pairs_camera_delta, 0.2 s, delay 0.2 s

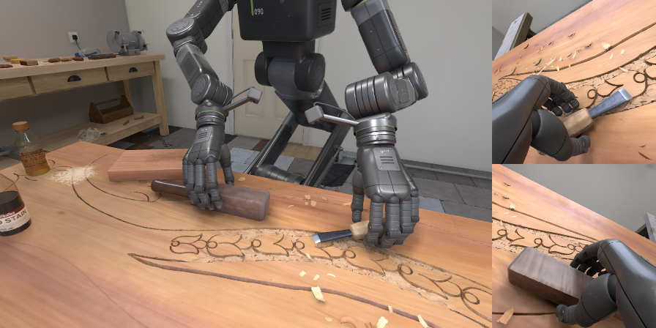R -45 59 523, 26 94 22, -31 29 -90, 58, tips 15 11 125, 21 84 125, 4 84 125, -12 85 122, -28 87 109. L 200 107 444, -2 90 44, -2 -44 90, 44, tips 15 -18 124, 21 -77 126, 4 -78 125, -12 -79 122, -27 -81 109. Camera 339, 0 -90 -44

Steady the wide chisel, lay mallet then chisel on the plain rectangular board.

R: position x=+0 y=+3 z=+2 grip=+3 thumb thumb_x=+0 thumb_y=-3 thumb_z=+0 index index_x=+0 index_y=+1 index_z=+0 middle middle_x=+0 middle_y=+0 middle_z=+0 ring ring_x=+0 ring_y=+1 ring_z=+0 little little_x=+0 little_y=+0 little_z=+0 | L: position x=+0 y=+0 z=+0 grip=+3 thumb thumb_x=+0 thumb_y=+3 thumb_z=+0 index index_x=+0 index_y=-1 index_z=+0 middle middle_x=+0 middle_y=+0 middle_z=+0 ring ring_x=+0 ring_y=+0 ring_z=+0 little little_x=+0 little_y=+0 little_z=+0
